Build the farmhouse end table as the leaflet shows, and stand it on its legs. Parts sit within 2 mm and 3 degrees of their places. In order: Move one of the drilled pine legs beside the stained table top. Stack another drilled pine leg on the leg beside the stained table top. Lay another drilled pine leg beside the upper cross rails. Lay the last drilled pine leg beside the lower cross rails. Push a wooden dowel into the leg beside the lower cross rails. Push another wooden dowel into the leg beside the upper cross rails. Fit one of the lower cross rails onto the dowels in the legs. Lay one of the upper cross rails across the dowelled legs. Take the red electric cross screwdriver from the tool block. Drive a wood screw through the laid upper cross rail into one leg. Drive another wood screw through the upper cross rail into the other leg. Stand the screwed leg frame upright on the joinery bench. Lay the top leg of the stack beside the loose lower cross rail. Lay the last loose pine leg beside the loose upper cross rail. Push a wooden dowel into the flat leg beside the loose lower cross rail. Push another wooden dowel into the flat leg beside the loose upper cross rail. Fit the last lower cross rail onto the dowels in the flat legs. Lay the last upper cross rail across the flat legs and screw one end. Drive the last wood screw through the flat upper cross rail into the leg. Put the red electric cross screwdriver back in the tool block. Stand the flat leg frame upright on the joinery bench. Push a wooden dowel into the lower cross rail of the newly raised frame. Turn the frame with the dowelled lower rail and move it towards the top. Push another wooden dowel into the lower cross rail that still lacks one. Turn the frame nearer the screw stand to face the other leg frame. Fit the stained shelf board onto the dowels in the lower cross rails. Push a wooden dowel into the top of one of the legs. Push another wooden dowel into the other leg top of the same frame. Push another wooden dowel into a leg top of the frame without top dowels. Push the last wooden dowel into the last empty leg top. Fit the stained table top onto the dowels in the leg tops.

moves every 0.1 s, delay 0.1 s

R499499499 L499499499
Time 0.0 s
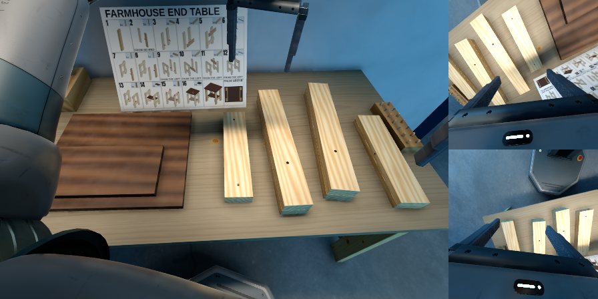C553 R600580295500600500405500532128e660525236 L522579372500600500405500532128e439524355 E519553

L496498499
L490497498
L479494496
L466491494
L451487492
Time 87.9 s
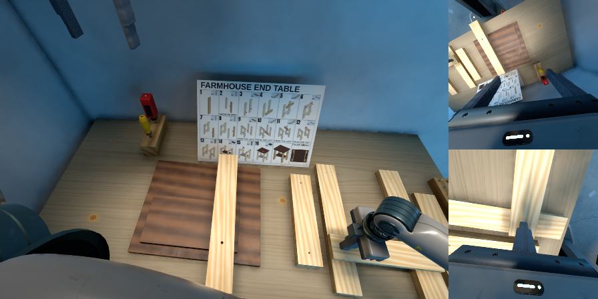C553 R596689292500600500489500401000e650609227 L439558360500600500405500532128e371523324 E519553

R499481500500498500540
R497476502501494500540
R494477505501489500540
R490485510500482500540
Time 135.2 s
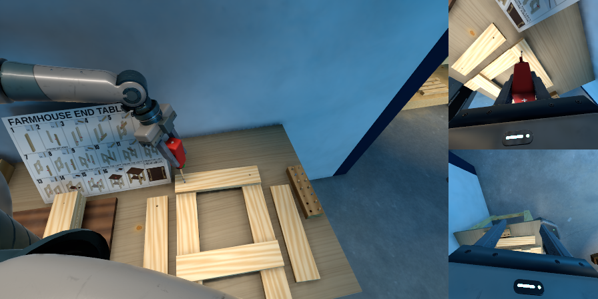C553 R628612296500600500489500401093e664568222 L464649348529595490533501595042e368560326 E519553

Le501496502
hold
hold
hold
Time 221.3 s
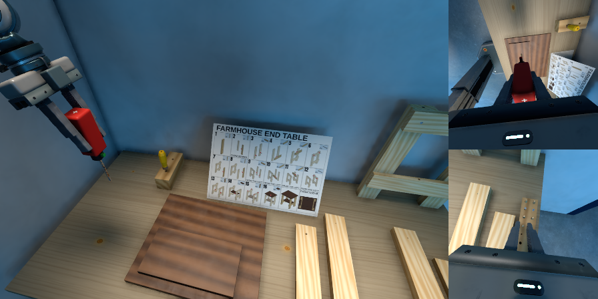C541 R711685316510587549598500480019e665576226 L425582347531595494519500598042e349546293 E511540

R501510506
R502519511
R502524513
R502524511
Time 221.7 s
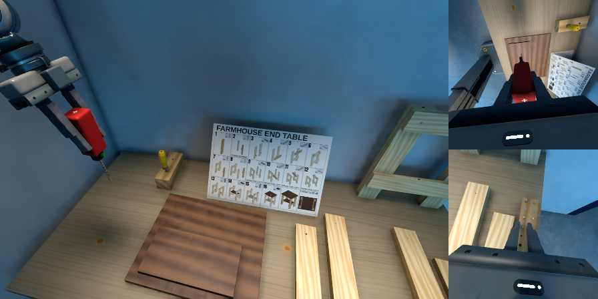C541 R712689319510587549598500480019e664580231 L425582347531595494519500598042e349546293 E511540

R501521506
R501513502
hold
hold
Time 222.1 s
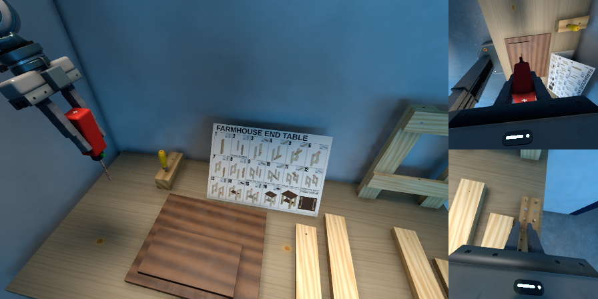C541 R712695320510587549598500480019e662585234 L425582347531595494519500598042e349546293 E511540

R499500499500500499481
R499499499
hold
hold
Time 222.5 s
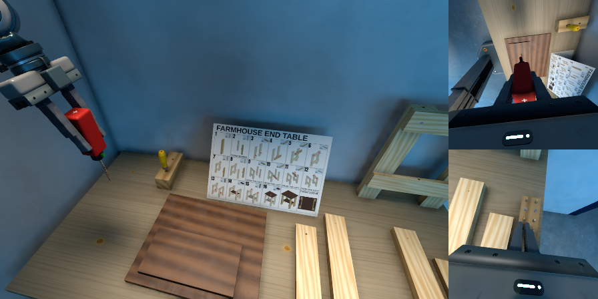C541 R712695321510587549598500480006e662585234 L425582347531595494519500598042e349546293 E511540

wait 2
R500493499
R500487499
R500480499
R498477499
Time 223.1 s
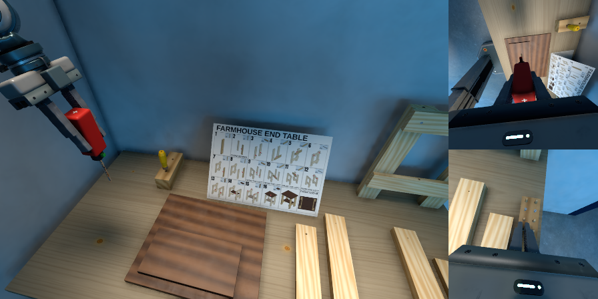C541 R712693320511587549598499480006e663583233 L425582347531595494519500598042e349546293 E511540

R496475498500497500500
R491475496500493501500
R483480492500487501500
R475485487500480501500
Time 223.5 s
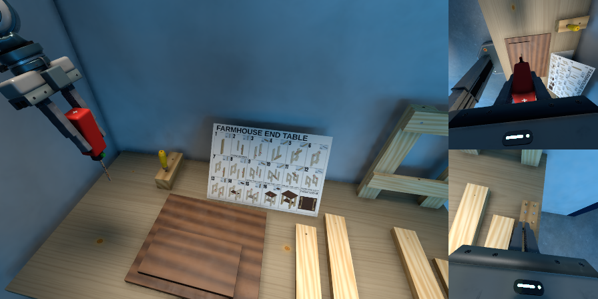C541 R711686320509587549599499484006e665578229 L425582347531595494519500598042e349546293 E511540

R464490482501472500500
R456492477501465500500
R450493474501460500500
R447494472500457501500
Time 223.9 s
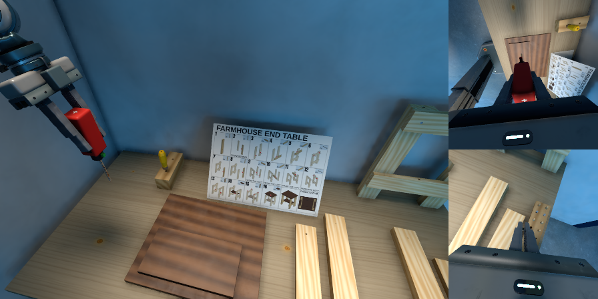C541 R700683315494587549599499513006e666575222 L425582347531595494519500598042e349546293 E511540

R445496471500456501500
R445499469500455501500
R445502469500455500500e500499498
R447504467500455500500e500499502
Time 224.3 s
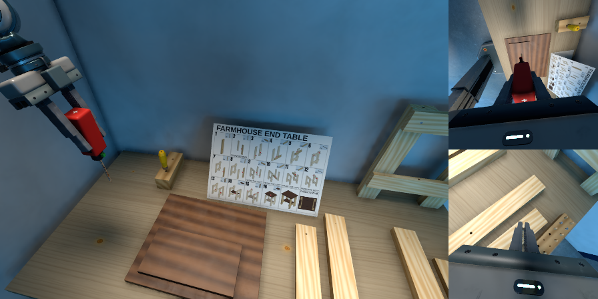C541 R684683306473587541583499556006e666574219 L425582347531595494519500598042e349546293 E511540

R447506467500456501500
R449508467500457501500
R453510469500460501500
R460509473500465500500
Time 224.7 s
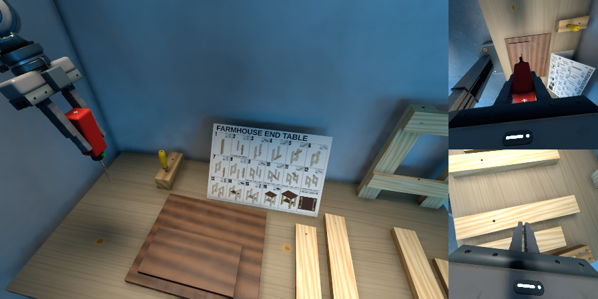C541 R668685296457587525548499588006e666575219 L425582347531595494519500598042e349546293 E511540

R470506479500473500500
R479504485500481500500
R487502491
hold
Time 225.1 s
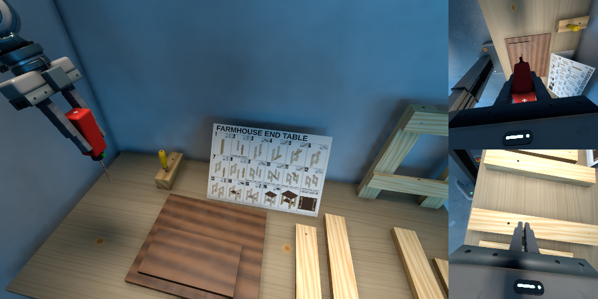C541 R659687290451587511521499598006e666576220 L425582347531595494519500598042e349546293 E511540

hold
hold
hold
R497501494
R493502488
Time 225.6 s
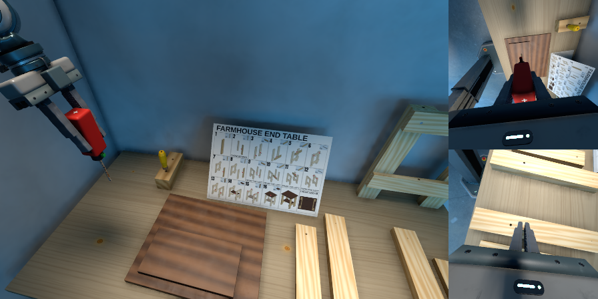C541 R657687289451587510519499598006e666576220 L425582347531595494519500598042e349546293 E511540

R488505478
R485507473
R487510476
R491512483
